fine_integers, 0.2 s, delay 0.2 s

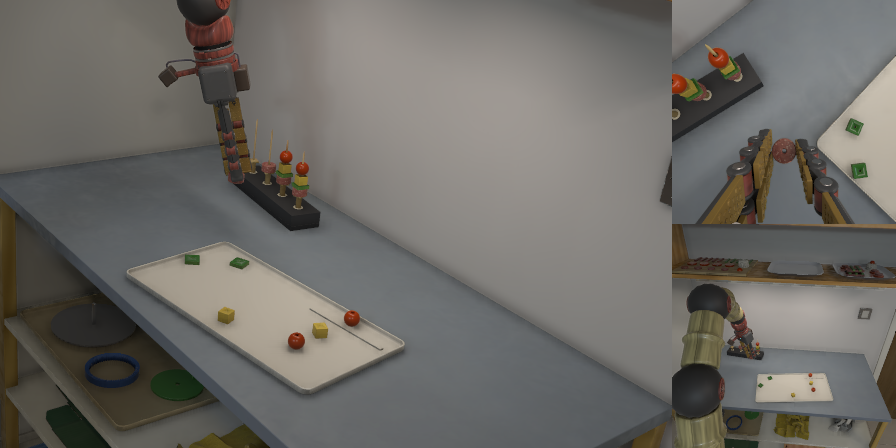R 682 207 125, 23 -11 -97, -39 -92 1, 25. Base. Camera 134 -1196 691, 43 81 -40, 90 -42 12
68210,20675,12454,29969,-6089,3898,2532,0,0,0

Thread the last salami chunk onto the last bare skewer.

72831,28851,15287,29912,-6157,4049,1304,-12,5,2
